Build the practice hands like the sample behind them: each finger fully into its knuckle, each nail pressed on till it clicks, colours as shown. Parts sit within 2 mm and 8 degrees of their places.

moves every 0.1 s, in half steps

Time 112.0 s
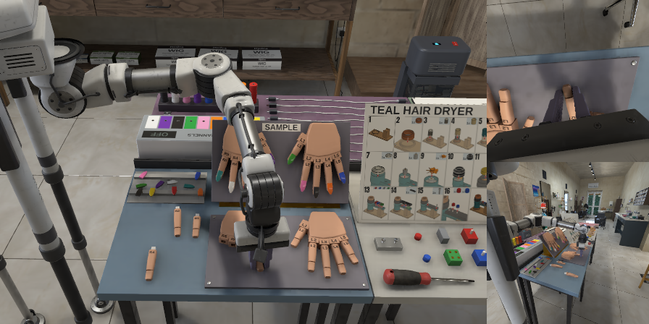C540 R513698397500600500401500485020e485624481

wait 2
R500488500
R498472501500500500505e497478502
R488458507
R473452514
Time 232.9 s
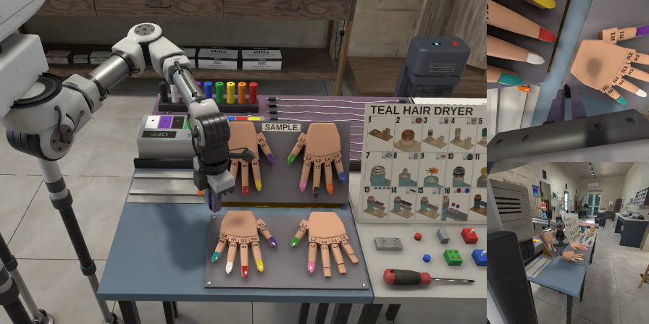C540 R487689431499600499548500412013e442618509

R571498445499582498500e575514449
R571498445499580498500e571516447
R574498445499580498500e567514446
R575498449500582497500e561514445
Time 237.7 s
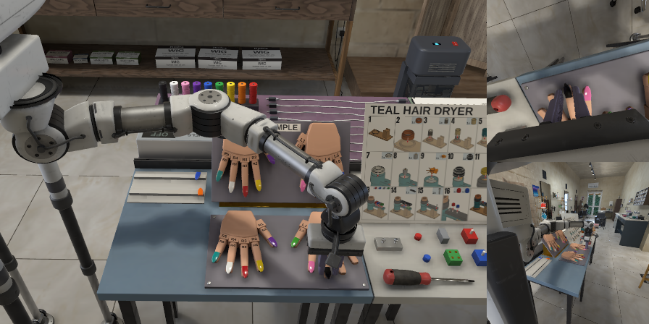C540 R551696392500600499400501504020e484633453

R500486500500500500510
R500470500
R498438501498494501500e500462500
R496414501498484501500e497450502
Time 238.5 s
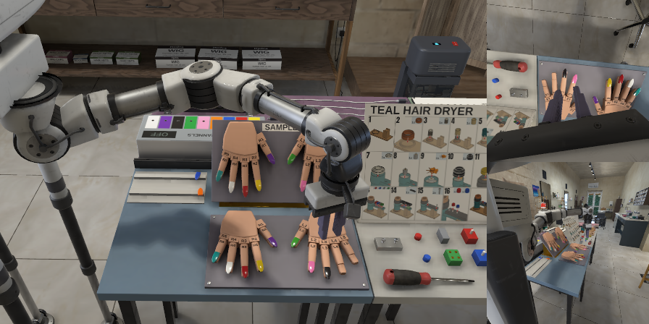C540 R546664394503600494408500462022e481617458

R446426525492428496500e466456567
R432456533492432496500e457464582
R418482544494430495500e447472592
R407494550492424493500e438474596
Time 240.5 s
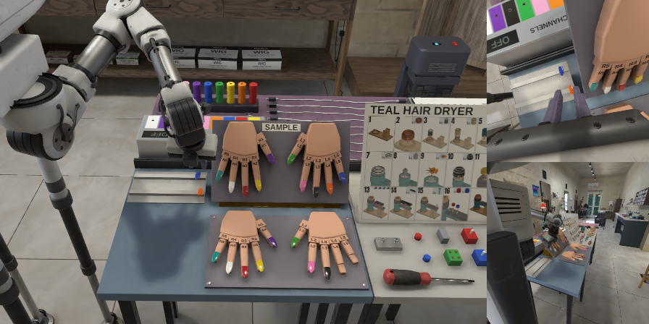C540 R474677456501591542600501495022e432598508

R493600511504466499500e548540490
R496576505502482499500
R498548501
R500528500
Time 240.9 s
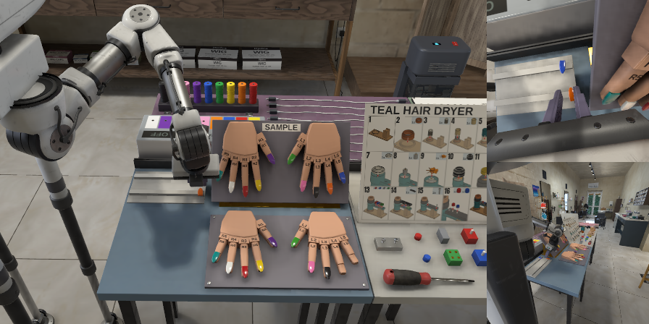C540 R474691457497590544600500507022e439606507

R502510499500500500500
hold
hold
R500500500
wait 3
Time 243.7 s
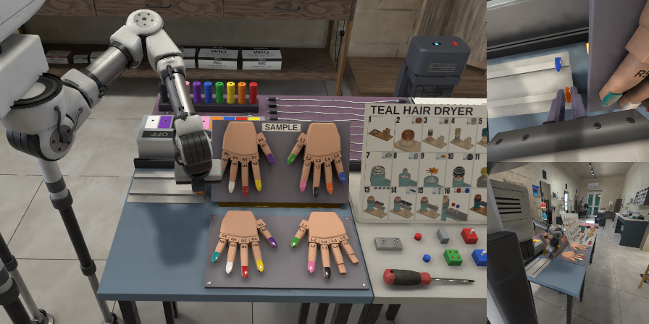C540 R475694456497590543600500506013e440608507

R511416491500528500500e470446498
R524406482500552500500e472458499
R538412470500570500500e479494509
R555434457500580500500
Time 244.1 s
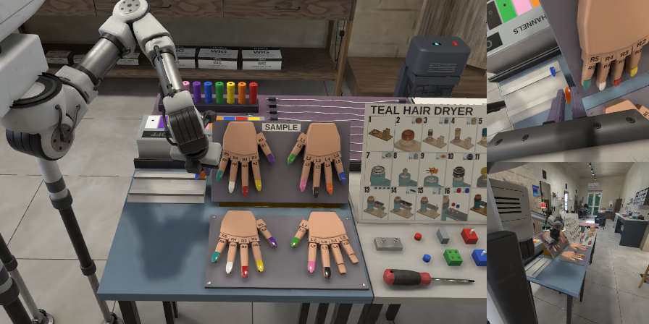C540 R479676453512590541596500473013e435601508

R568458447500582500500
R573480438500584500500
R577494433499584498500e527518492
R577500433499584498500e525520493
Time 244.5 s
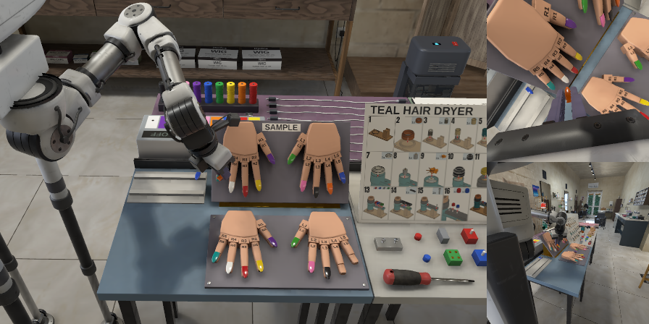C540 R494670441533590528566500424013e439604507

R578502434499584498500e522524496
R578502434499584498500e522532498
R578502434499584498500e525536496
R578502437499584498500e526538495
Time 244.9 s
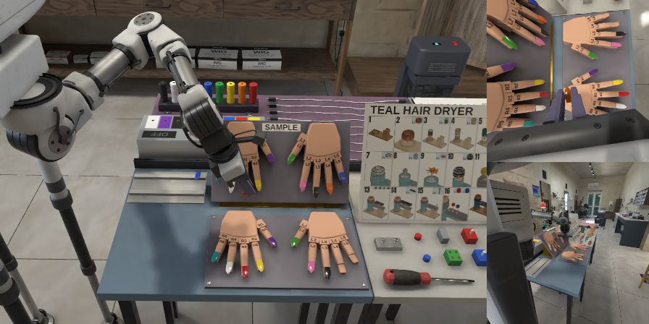C540 R509670428543590505512499401013e444610505

R576502438499584498500e529542492
R576500441497584500500e535542486
R574502439497584500500e543544477
R574502442499584498500
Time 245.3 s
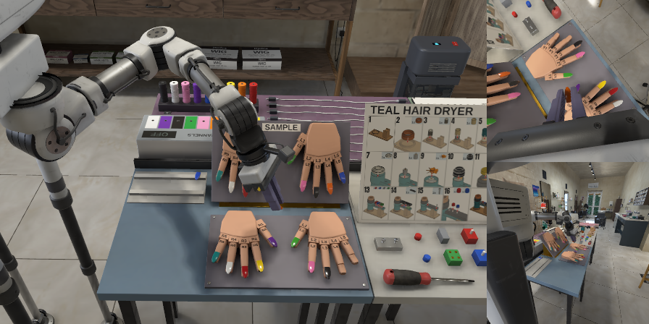C540 R525670415539590479455498411013e452618502

R574500445499584498500
R574498445499584498500
R572502446499582498500e572538426
R577506445500580497500e574530412
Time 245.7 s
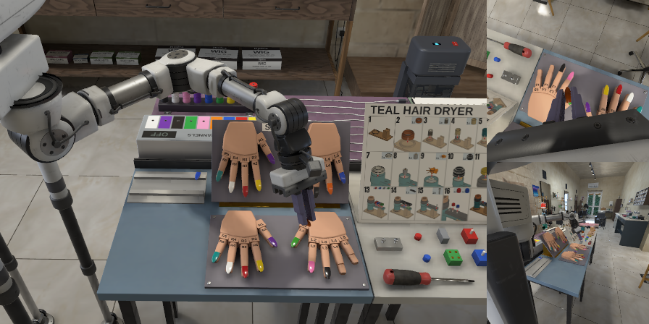C540 R540670404521589460413498451013e465628491

R579512446500572497500
R565526457500552497500
R545540470500528497500
R526534488500510497500
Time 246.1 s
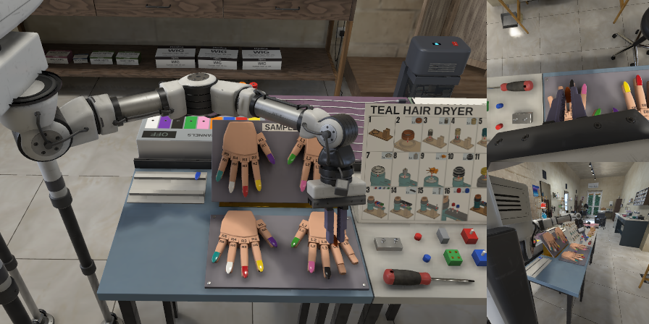C540 R553675395505589455401499487013e477633473

R510522497
R501510502
R500504500500500500500
hold
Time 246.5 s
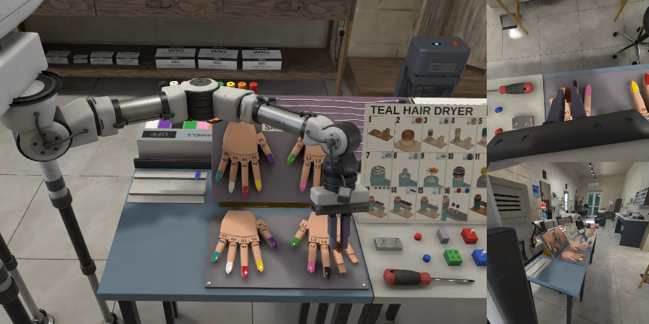C540 R554678395505589455401500488013e477635471

R500500500
hold
Re500480503
hold
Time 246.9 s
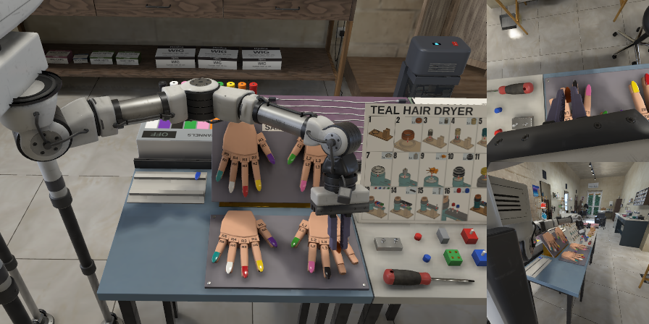C540 R554678394505589455401500488013e477634471

hold
R500500500
hold
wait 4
Re496424501
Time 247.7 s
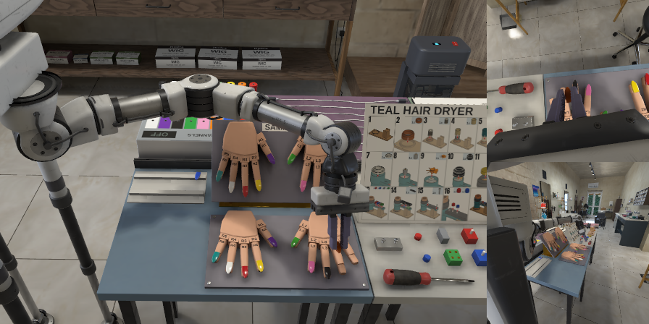C540 R554678395505589455401500488013e477633472

Re495400496
R502496506e494414492
Re495456491
hold
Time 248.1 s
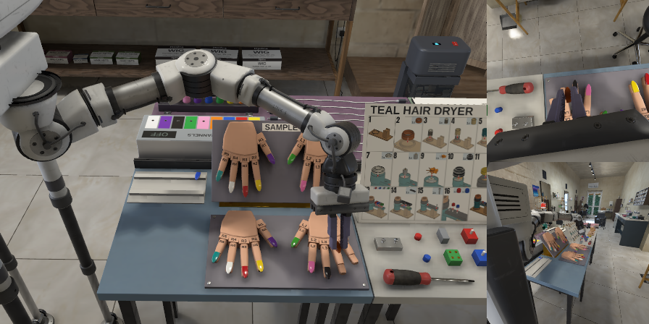C540 R554678395505589455401500488013e477617470

hold
R500498500
hold
hold
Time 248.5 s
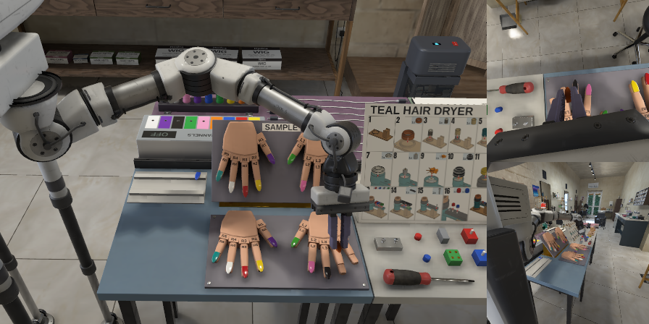C540 R554678395505589455401500488013e477616470

R503506498
R508516497
R515536493
R521554491
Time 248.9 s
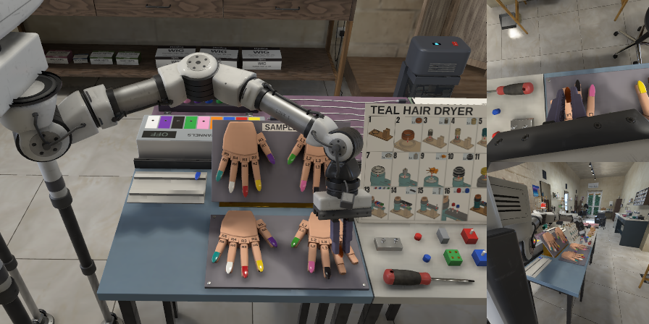C540 R556683394505589455401499488013e478619469

R523556490
R518548494
R512532496
R506520498
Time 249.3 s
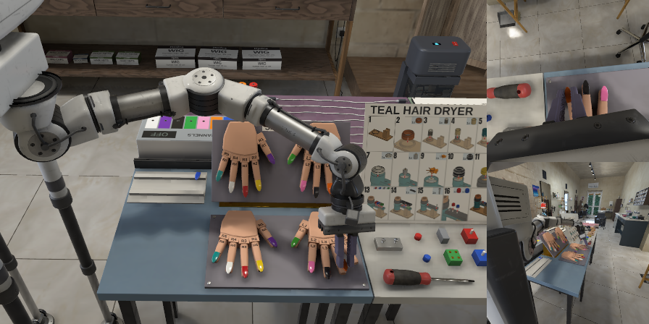C540 R560692392505589455401499488013e480626465

R502510499
hold
hold
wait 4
R499504498e500492497
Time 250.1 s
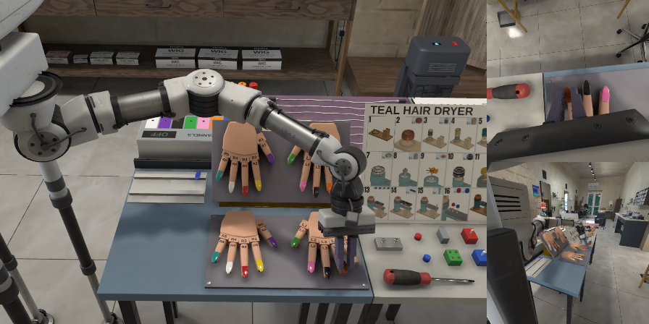C540 R560692392505589455401500488013e480626464

R499506498502502499500e500494497
R499508498
R500508500
R500514500
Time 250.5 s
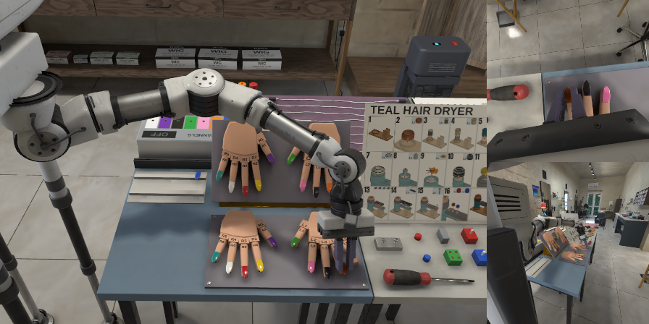C540 R560694392505590456401500489013e480626464

R500518500
R500520500
R500526500
R498528501
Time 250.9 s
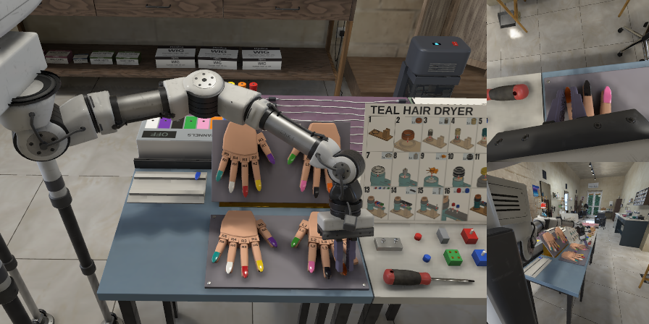C540 R560694392506589455401501489013e480627464

R498530501
hold
hold
R500522500
R500512500
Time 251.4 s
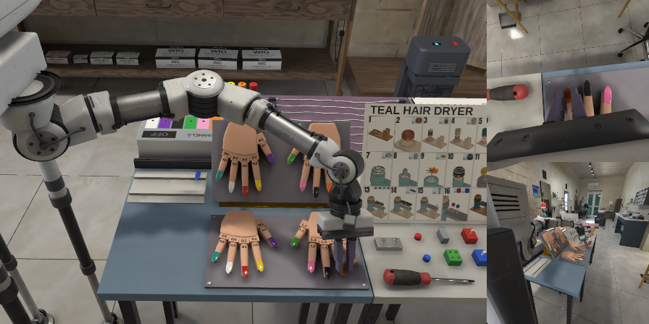C540 R560694392506589455401501489013e480628464

R500506500
R500500500501500502510
R500500500500500500505
hold
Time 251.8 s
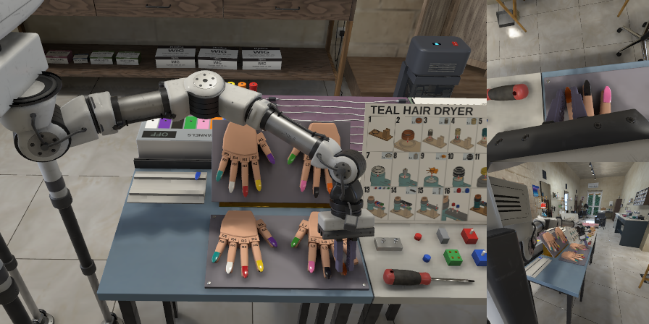C540 R560694392505589455401500489021e480627464

hold
hold
hold
R500498500
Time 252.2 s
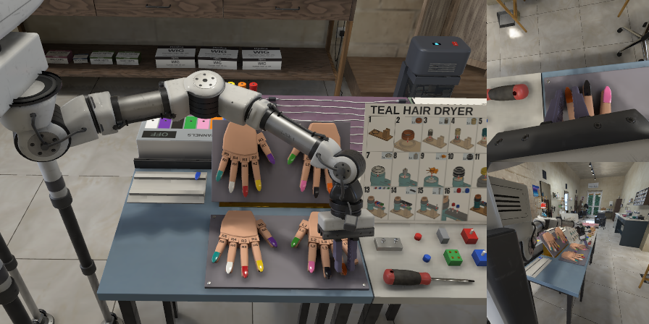C540 R560694392505589455401500489018e480627464

R500494500
R498492501503500500500
R498494501512500503500e504478482
R500498503522500503500
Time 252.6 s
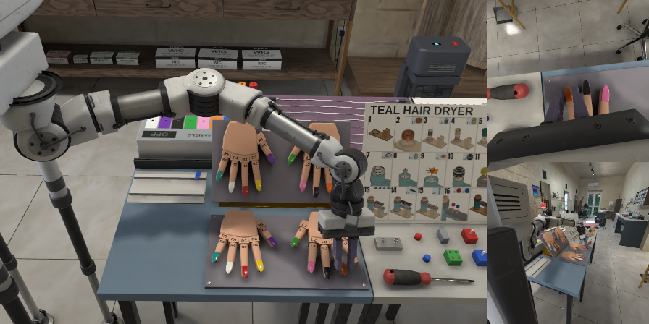C540 R560693392504592460401500489018e481625463

R500500503530500502500
R501502504532500503500
R501500504534498504500
R501498504534498504500e510478439
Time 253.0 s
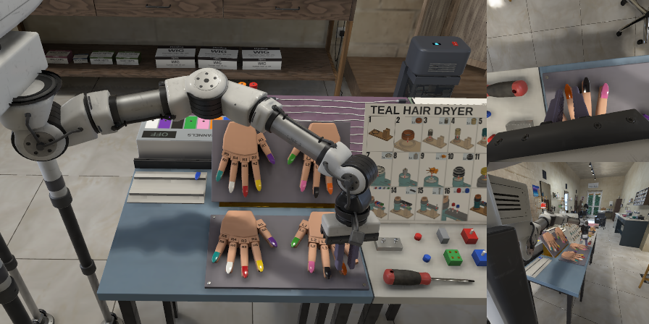C540 R560693393502598482401500488018e483620453

R498498504532500503500
R498496504530500502500
R500498503520500502500
hold
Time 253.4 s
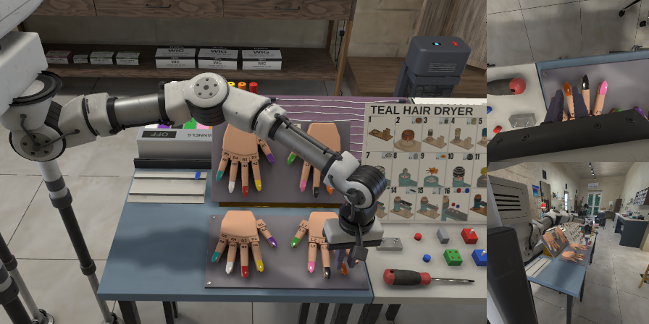C540 R560693394501600499401500488018e485618443

hold
R498502501500500500482
hold
R500500500
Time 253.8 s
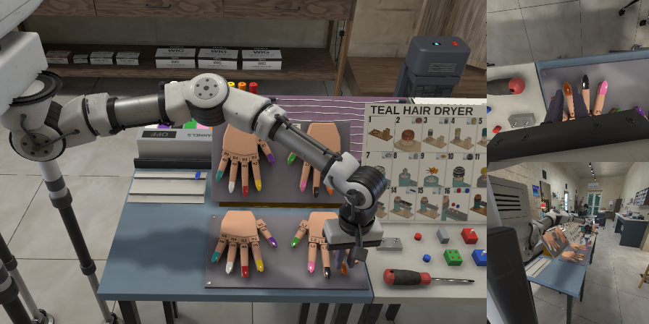C540 R559693394501600499401500488014e485618443

hold
hold
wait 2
R500504500
R500508500
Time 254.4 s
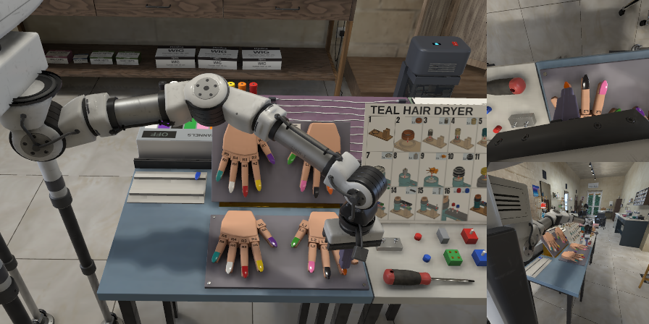C540 R559693394501600499401500488000e485618442

R500516500
R500522500
R500524500e502508496
R500530500e502508493
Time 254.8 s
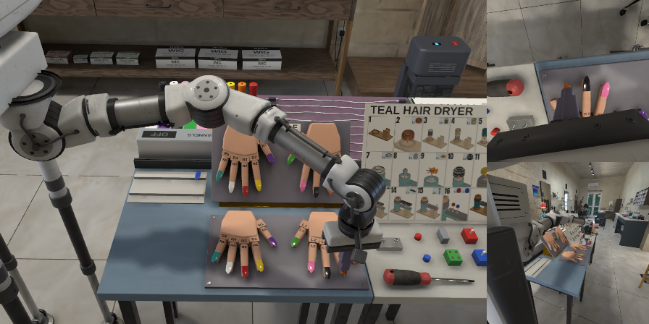C540 R560695394501600499401501488000e485619442

R500536500
R500542500
hold
hold
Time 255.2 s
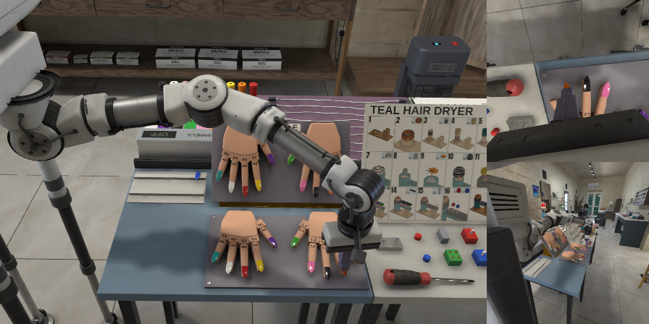C540 R560695394502600499401501488000e485619442

R498528501
R500518503
R500506503
R500496503
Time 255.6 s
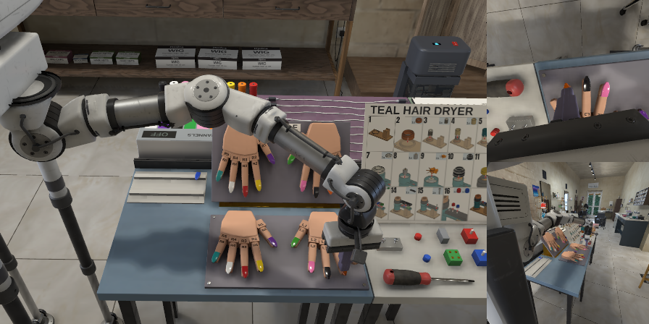C540 R560695394501600499401501488000e485619442

R498492501
R500488500
hold
hold
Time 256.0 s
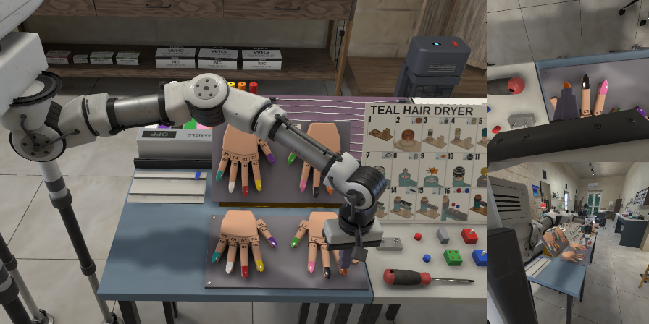C540 R559694394501600499401500488000e485618443

hold
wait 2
R500486500500500500540
R498470501500500500540
R497438502500500500540e492464503
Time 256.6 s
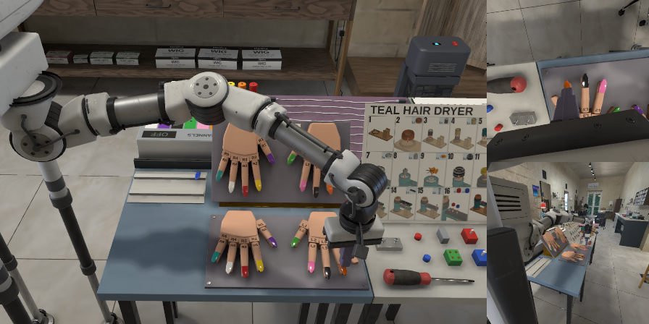C540 R559691394501600499401500488000e484616443

R494414502500502500540e490452503
R491394505500502500540e485442507
R483390508500504500540e483442514
R470392516500504500540e481444530
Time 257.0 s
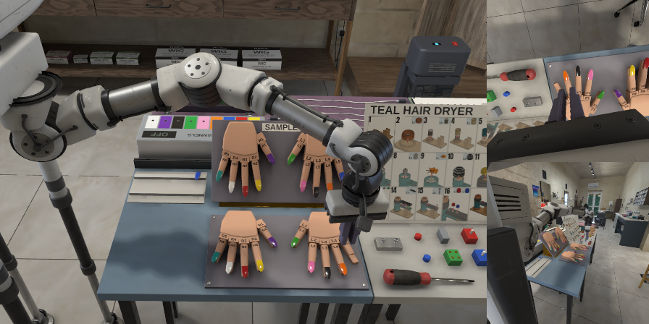C540 R557671395501600499401501490016e481605445

R456406522500504503540e476466554
R441432531500504503534e475484578
R427464539501504502500e473498592
R412486546501504502500e466508605
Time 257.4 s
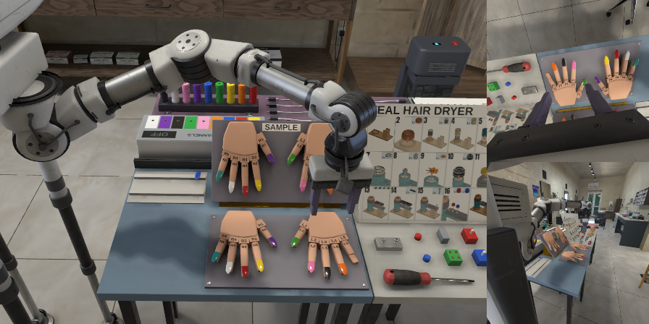C540 R546656401501600499400500493064e476600459

R400496550501506502500e457508607
R395502554498506501500e451514607
R392504554498506501500e446516600
R393504555500506503500e442512591
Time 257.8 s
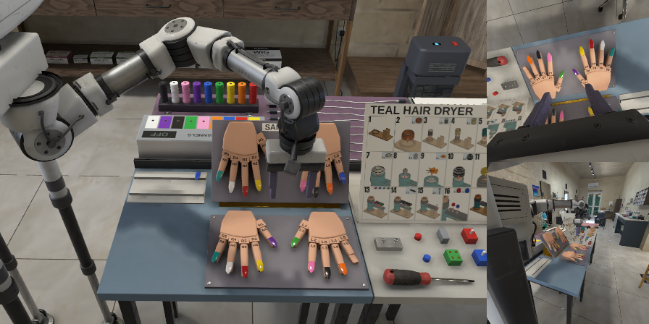C540 R525655412501600499400501497064e466602481

R393502555e436504583
R392502556500504503500e427500579
R394502560500506503500e421498574
R398502564500506503500e414502572
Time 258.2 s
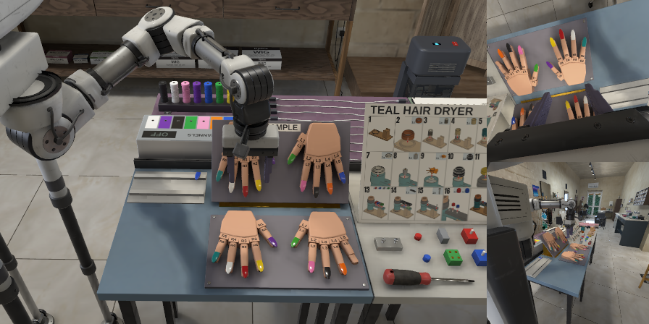C540 R504655423501600499400501500064e452602497

R400502567500506503500e409506569
R405502574500506503500e400512567
R410502580500506503500e394518562
R418502587500506503500e385520557
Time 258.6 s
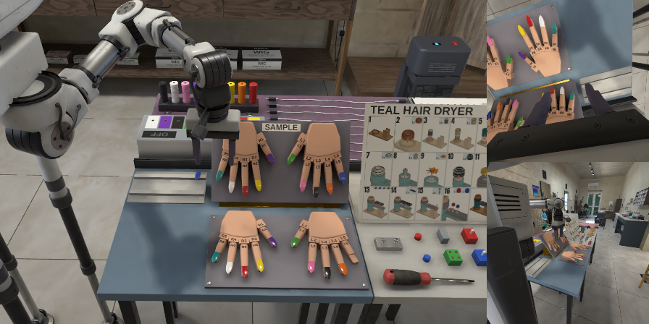C540 R485655438500600499400500505064e432604511

R426502593e374514547
R438502599500504503500e376520539
R448506599500506500500e383528528
R459524588500506500500
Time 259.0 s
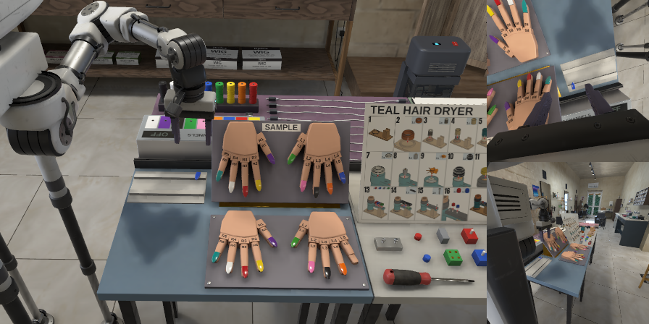C540 R471656458500600499400500508064e406609519

R467546574501504502500
R476576557500504503500
R482598542501504502500e456558509
R488612527500504500500e467556506
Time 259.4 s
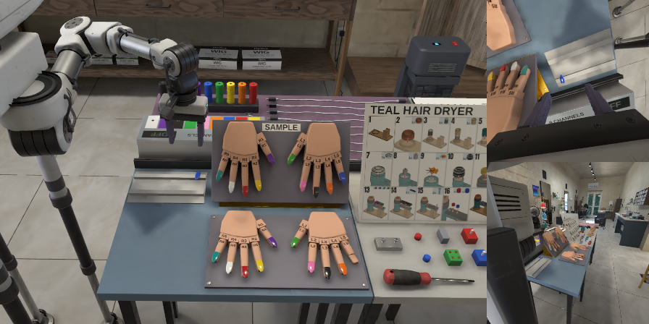C540 R466670470500600499401500511064e393620522

R492612516500504500500
R496596508
R498574504
R498548501
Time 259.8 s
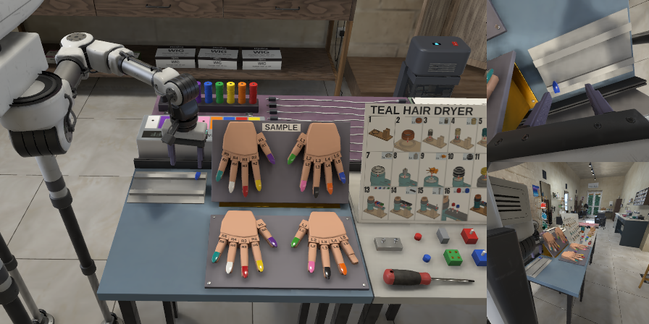C540 R465689473499600499401499513064e390631523

R500526500
R500510500
hold
hold
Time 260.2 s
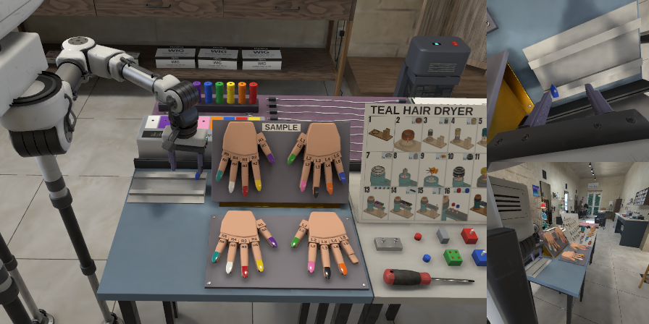C540 R465693473500600499401500513064e390633523

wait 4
R503502500
R506504501
R508506501
R508508501502502499500
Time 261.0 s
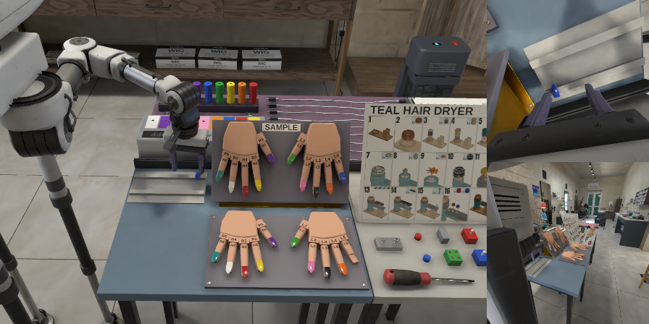C540 R466694473500600499401500513064e391633523

R507512499
R504516499
R503514500
R500510500
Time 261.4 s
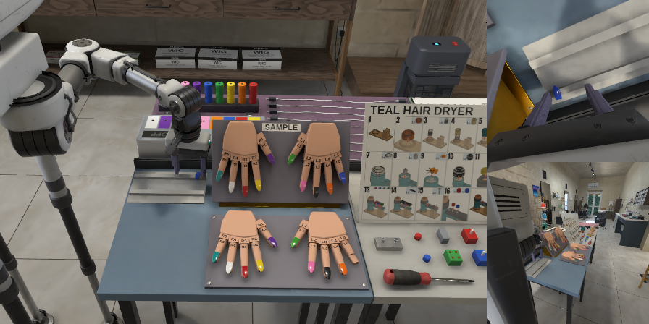C540 R467696473500600500401500514064e392635523

R500506500499500498500
R500504500
hold
R500502500
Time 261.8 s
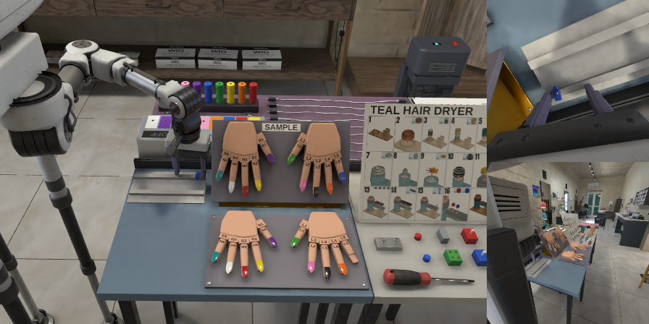C540 R467697473501600499401501514064e391635523

R500500500500500500460
R500500500500500500460e504490499
R500500500500500500460e502492499
hold
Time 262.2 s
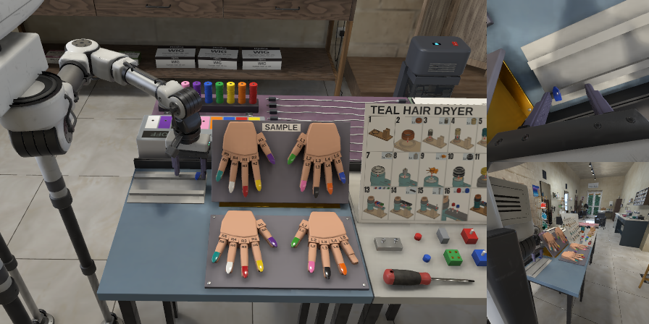C540 R467697473501600499401501514064e391634523

hold
hold
R500500500500500500460
R500500500500500500465
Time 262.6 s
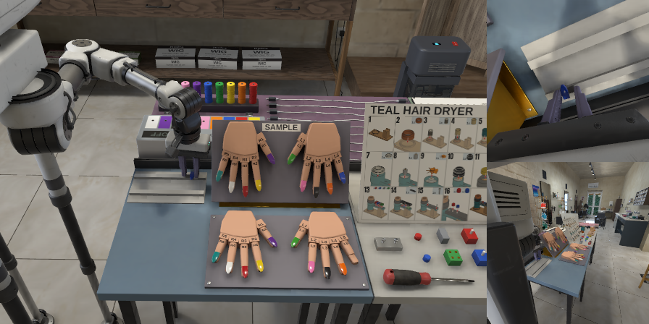C540 R467697473501600499401501514024e391634523

hold
hold
hold
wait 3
R500486500
